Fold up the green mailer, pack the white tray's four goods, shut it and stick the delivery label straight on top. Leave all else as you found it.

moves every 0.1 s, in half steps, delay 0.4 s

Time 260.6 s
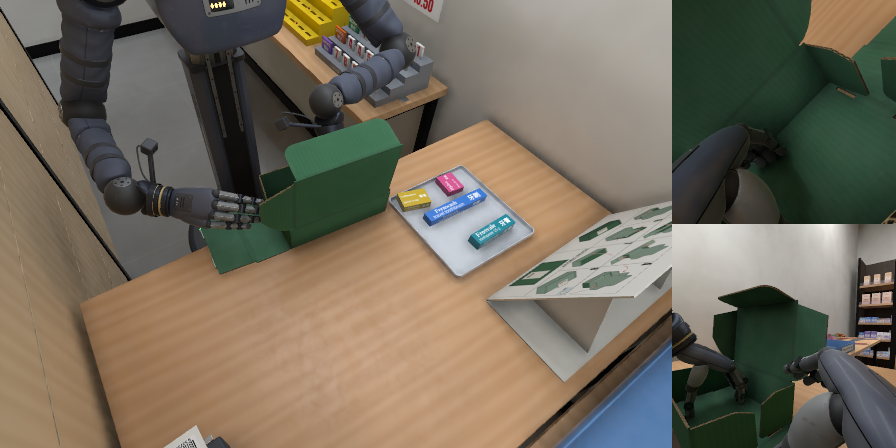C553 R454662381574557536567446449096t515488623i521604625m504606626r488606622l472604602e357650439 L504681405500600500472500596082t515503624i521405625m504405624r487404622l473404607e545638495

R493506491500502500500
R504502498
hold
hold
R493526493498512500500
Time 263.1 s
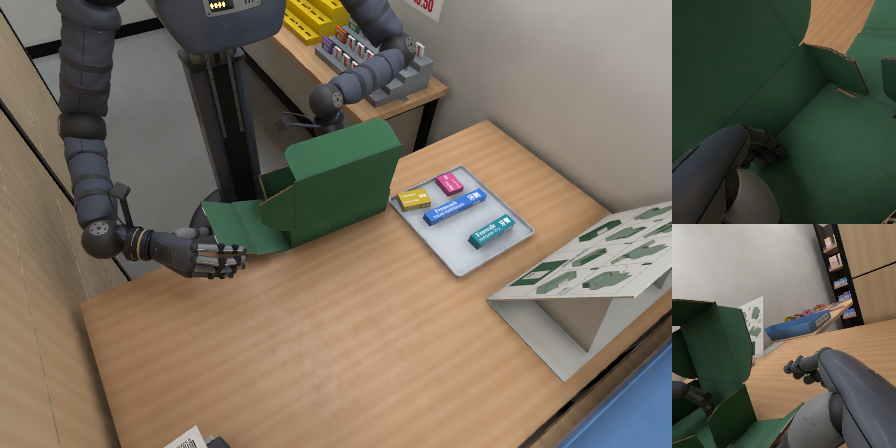C553 R457664360577537551562471427096t514487623i521604625m504606626r488607622l472604602e368651420 L504681405500600500472500596082t515503624i521405625m504405624r487404622l473404607e545638495

R561486515522504499500t501525504i499489502m500492501r500494500l499498501e519504496
R558494519525504497500t501529502i499489501m500491500e520506500
R554500521525502497500t502524500i500492500m500493500
R548502520523502497500t501518499i500495499m500495500
R540502517523504495500t501506499i500501498m500497500r500497500l500499500
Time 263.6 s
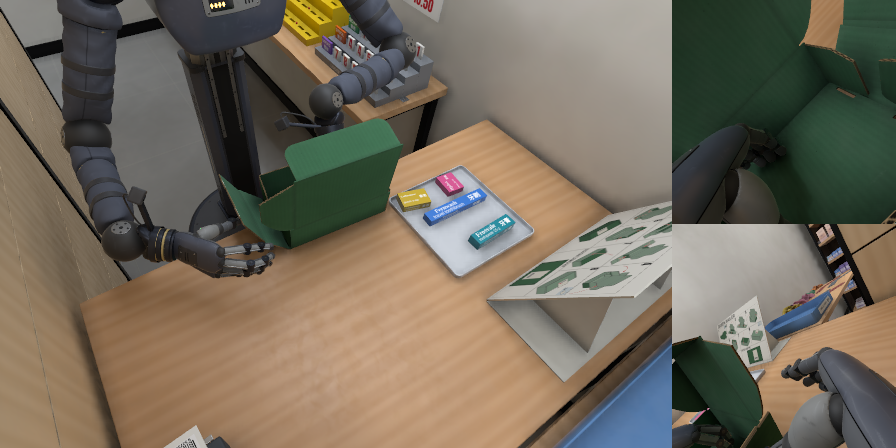C553 R471656360578524558562488422080t514502626i521591628m504601626r488602622l473599605e374651415 L504681405500600500472500596082t515503624i521405625m504405624r487404622l473404607e545638495

R534504516523504495500t500485496i501504497m500491499r500487500l500490503
R530506516523502497500t499494496i501493497m500479500r500473500l499483504
R530508518522502499500t499488495i501496497m500485499r500484500l500487500
R532512518522502501500t499486497i500503499m500498500r500498500l500500498
R534518518522500501500t500479497i500513499m500511499r500511500l500511497
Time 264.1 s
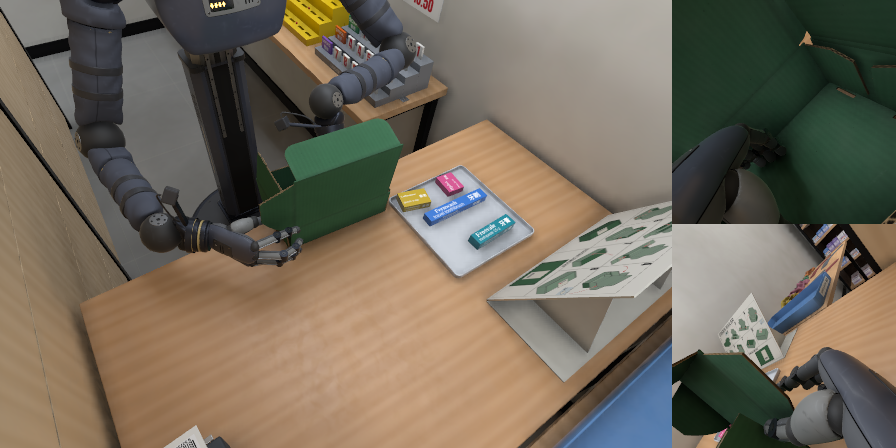C553 R483655366579509560560502420041t515529627i520577629m504592626r488597622l473595607e379653417 L504681405500600499472500596082t515503624i521405625m503406624r487404622l473404607e545638495

R534526518522498503500t500482499m500510500
R528532517515496508500t499488500
R518534514507492513500t498500502i500498500m500497500r500497500l500497500
R505532509498490518500t498507503m500498500r500493500l500493500
R496528503493490521500t498518503i500492500m500496500
